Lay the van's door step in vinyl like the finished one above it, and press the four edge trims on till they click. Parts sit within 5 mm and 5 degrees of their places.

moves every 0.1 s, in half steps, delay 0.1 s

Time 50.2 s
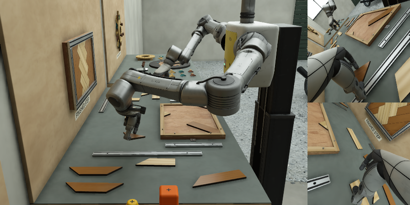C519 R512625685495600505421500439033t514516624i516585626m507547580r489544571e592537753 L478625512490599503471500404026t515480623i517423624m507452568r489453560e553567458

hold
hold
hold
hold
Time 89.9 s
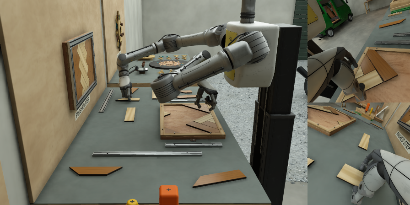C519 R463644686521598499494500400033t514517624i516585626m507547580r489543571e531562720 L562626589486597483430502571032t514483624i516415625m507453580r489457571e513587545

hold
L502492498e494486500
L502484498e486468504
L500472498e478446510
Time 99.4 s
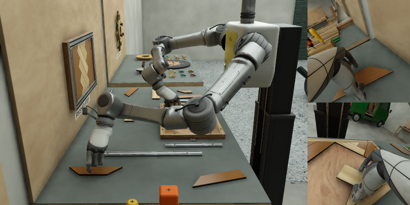C519 R526636605517598515569499427026t515520622i517577624m507549568r489546561e515562695 L443639480479598501503500600032t514483624i516415625m507453580r489457571e540591480

hold
hold
R502498506
hold
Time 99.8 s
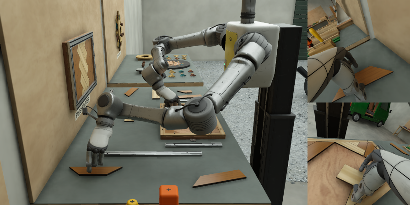C519 R526636606516598515569499427026t515520622i517577624m507549568r489546561e515562695 L443639480479598501503500600032t514483624i516415625m507453580r489457571e540591480

hold
hold
R500502500500500498500 L502508500
R500504498502498496500 L502520500
R502506498 L502524502
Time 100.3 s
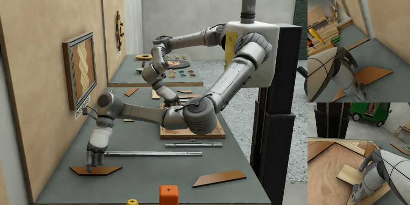C519 R525636606517597515569499427026t515520622i517577624m507549568r489546561e515562695 L443640480479598501503500600032t514483624i516415625m507453580r489457571e540592480

R502504500 L502518502
R502506502
R502506504
R502504502
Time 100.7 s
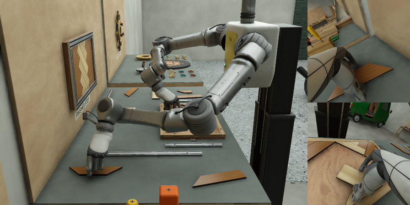C519 R525638605518597516569499428026t515520622i517577624m507549568r489546561e515563694 L442644480479598501503500600032t514483624i516415625m507453580r489457571e540593481

R500502502
hold
hold
R502498502
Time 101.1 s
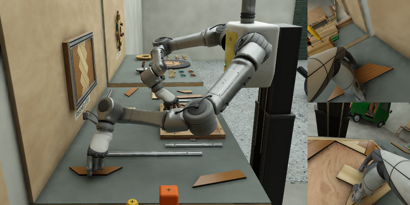C519 R525639605518597516569499428026t515520622i517577624m507549568r489546561e515564694 L443644480479598501503500600032t514483624i516415625m507453580r489457571e540593481

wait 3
Rt501507499i501494498 Lt500497498i500504498
Rt500501500i500499500 Lt501496498i501505498
Rt500499500i500501500
Lt501497500i501504500
Rt500498500i500503500m500500501r500500501 Li500505500
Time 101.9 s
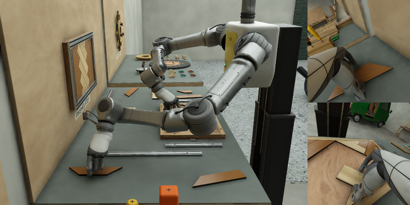C519 R525639605518597516569499428027t515520622i517578624m507549568r489546561e515564694 L443643480479598501503500600026t515479622i517420624m507453580r489457571e540593481

Rt499495503i499507501m500499506r500498505 Lt500498500i500505500
Rt499496503m500498508r500497507 Lt500498500i500503499r500500499
Rt500498501m500499508r500498507 Lt500496499i501504498m500500497r500500497
R502498502m500500506r500500505 Lt501494499i501505499
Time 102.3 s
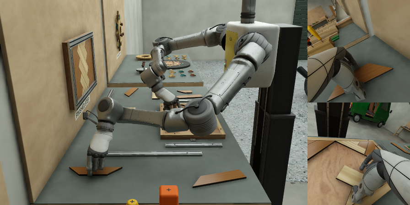C519 R525638605518597516569499428032t514517624i516585625m507547576r489543568e515563694 L443643480479598501503500600026t515480622i517422623m507453579r489457570e540593481

R502492502 L502496502t501493499i501506499m500500496r500500497
R502482502m500500502r500500502 L502490502i501507499m500500497r500500497
R502470502 L502482502t501492499i501508498m500500497
R502460502 L502470502t501491498i501509497m500500497r500499497
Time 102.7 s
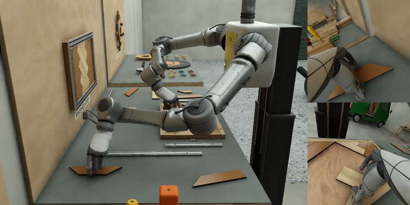C519 R525635605518597516569499428033t514517624i516585625m507547580r489543571e515562695 L442642480479598501503500600026t515479623i517422624m507453575r489457566e540593481

R502454502 L502458502t501490498i501510497m500500497
R502456502e496472502 L504446502t501489497i502511496m500500497r500499498
R502464502e496476500 L502436502t501488497i502512496m500499497r500499498
R502478502 L502438500t501487497i502513496r500499498
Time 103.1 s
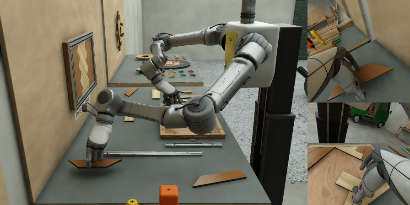C519 R525627606518597516569499428033t514516624i516585625m507547580r489543571e514556696 L443632480479598501503500600026t515479622i518422624m507453571r489455564e539590479

R502490502500500498500 L502450502t501487497m500499498r500499498e490476494
L502468502t501487497m500499498r500499498
Lt501487497r500499498
Lt501487497
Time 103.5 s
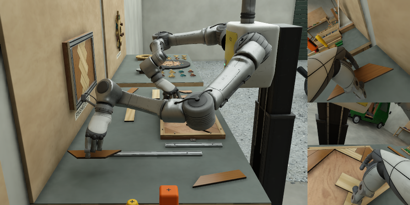C519 R525625606519597516569498428033t514516624i516585625m507547580r489543571e514556696 L442626480479598501503500600026t515479622i518422624m507451568r489454561e538586477

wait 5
L502496504
hold
hold
hold
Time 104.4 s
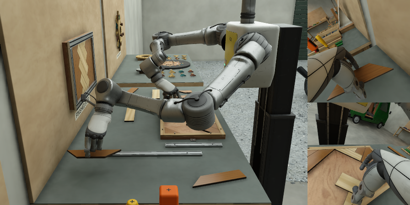C519 R525626606519597516569498428033t514516624i516585625m507547580r489543571e514556696 L442626481479598501503500600026t515479622i518422624m507451568r489454560e538586478

B498498500
B491491500
R504498502 B482482501
B472473502
B464465502
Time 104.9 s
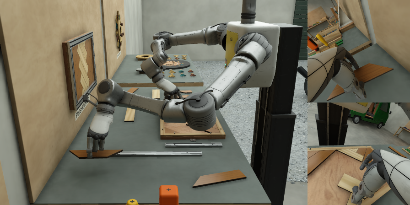C519 R529626609519597516569498428033t514516624i516585625m507547580r489543571e521555702 L447627484480598501503500600026t515479622i518422624m507451568r489454560e545586484

L508492504 B458459502
B455455502
B454454503
B455455503
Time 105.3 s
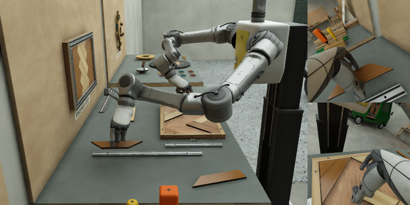C519 R548625626519597516570498428033t514516624i516585625m507547580r489543571e538556719 L466625501479598501502500600026t515479622i518422624m507451568r489454560e565586501

B458458502
B463464501
B470471501
B479480501
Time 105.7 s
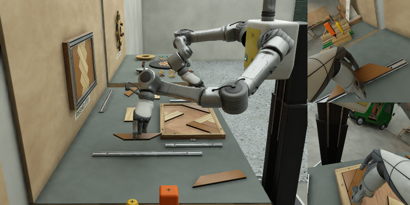C519 R565625643518597516570498429033t514516624i516585625m507547580r489543571e554556733 L484625516479598500501500600026t515479622i518422624m507451568r489454560e581586516

B489489501
hold
hold
hold
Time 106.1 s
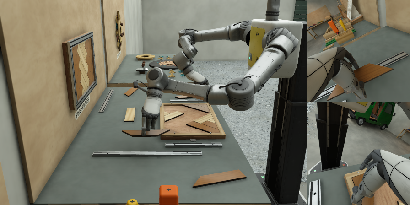C519 R568626646518597516570498429033t514516624i516585625m507547580r489543571e556556736 L488626520479598500501500600026t515479622i518422624m507451568r489454560e584586519

hold
hold
hold
R502500502
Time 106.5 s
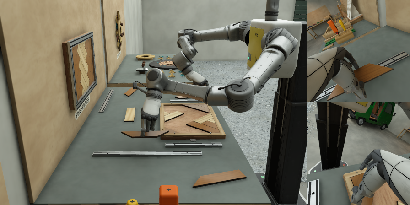C519 R569625646518597516570498429033t514516624i516585625m507547580r489543571e556556736 L488625520479598500501500600026t515479622i518422624m507451568r489454560e584586518

hold
hold
hold
R502498510500502500500 L508496508500502500500
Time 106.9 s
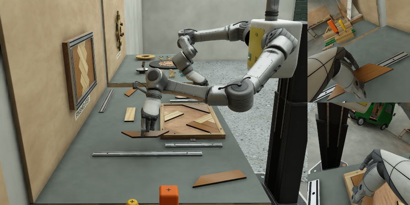C519 R568626646519597516570498429033t514516624i516585625m507547580r489543571e556556736 L488626519479598500501500600026t515479622i518422624m507451568r489454560e584586518

R501498518500504500500 L514496514500506500500
R499500532500508500500 L523498525500512500500
R497500544500512502500 L531498535500518500500
R494502558498516502500 L540502545500524500500
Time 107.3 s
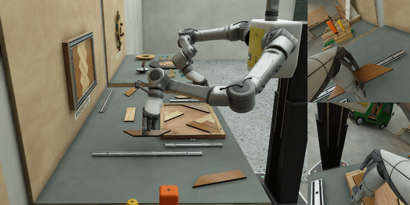C519 R568626650519597516567499426033t514516624i516585625m507547580r489543571e559555742 L491626523479598502507500600026t515479622i518422624m507451568r489454560e587588516

R492502572498520502500 L548502556500528500500
R491506586500524500500e551486580 L558506568500534500500e537512477
R489508598500528500500e561480584 L567508578500538500500e541510475
R486508610500530502500 L575506585500544500500e541508475
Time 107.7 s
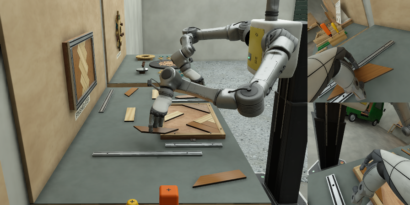C519 R565627665520597512555498417033t514516624i516585625m507547580r489543571e570552759 L501627535480598506529501596026t515479622i518422624m507451568r489454560e596590511

R486506620500534502500 L579502591500548500500e539508477
R486504622502534502500 L579502591500548500500e535508481
R484500622502534502500 L573506587500544500500e528508487
R484500622502534502500 L562516572502538500500e524510493
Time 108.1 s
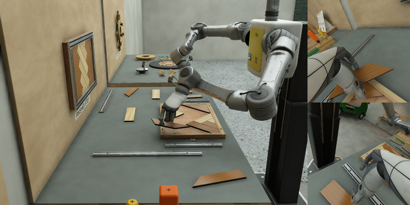C519 R562628689521597506534499406033t514516624i516585625m507547580r489543571e588546777 L516628554482598511558502582026t515479622i518422624m507451568r489454560e604592507

R484502622500536502500 L548524556502530498500e518512497
R486508618502534502500 L529528533502518498500e512512500
R486514608502530502500 L512526514
R491530578502522500500 L504516502
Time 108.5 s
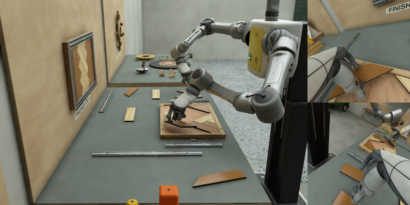C519 R558629714521598501509499400033t514516624i516585625m507547580r489543571e604541786 L524633564484598514571501570026t515479622i518422624m507451568r489454560e607594506

R495542544502512500500
R497542518
R500532504
R504518498500500500500
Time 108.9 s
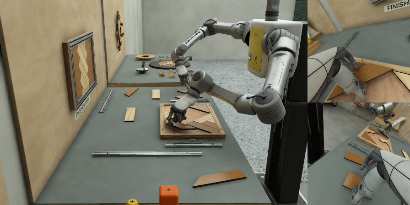C519 R556637723521598500501500400033t514516624i516585625m507547580r489543571e606544787 L524635564484598515571501570026t515479622i518422624m507451568r489454560e607595506

hold
hold
hold
hold
hold
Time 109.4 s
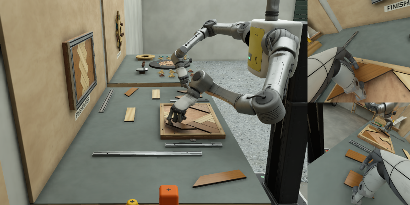C519 R556639723521598500501500400033t514516624i516585625m507547580r489543571e606545787 L524635564484598515571501570026t515479622i518422624m507451568r489454560e607595506

R500498498 L500500496
hold
hold
R502498498
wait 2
R502510500 L504506500500500502500
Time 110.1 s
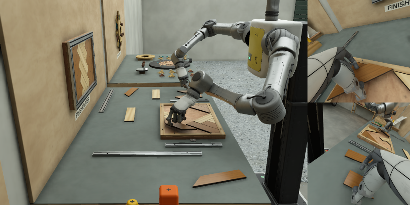C519 R556639722521598500501500400033t514516624i516585625m507547580r489543571e605545787 L524635564484598515571501570026t515479622i518422624m507451568r489454560e608595506

R502520500500502502500 L504512500500500504500
R502522500 L504512500
R502516500 L502506498
R502510498 L502506498
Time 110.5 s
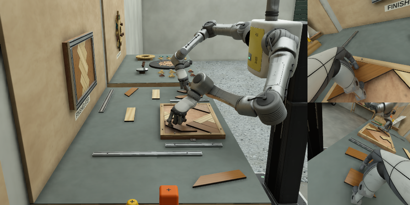C519 R556643722520598500500500400033t514516624i516585625m507547580r489543571e605547786 L525637564483597515571502570026t515479622i518422624m507451568r489454560e609596506

R502502498 L502506500
L498504498
L494500496
hold
